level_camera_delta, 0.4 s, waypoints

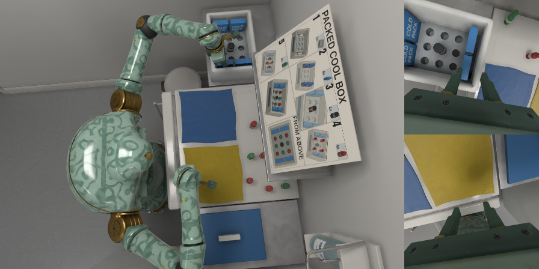R -48 1126 46, 0 100 0, 5 0 -100, 50. L 93 1099 556, 34 94 4, 9 0 -100, 41. Base. Camera 1277, 0 98 21, 100 0 0

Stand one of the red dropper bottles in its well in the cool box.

R500500500500500500500 L496541350500500509503 B500500500
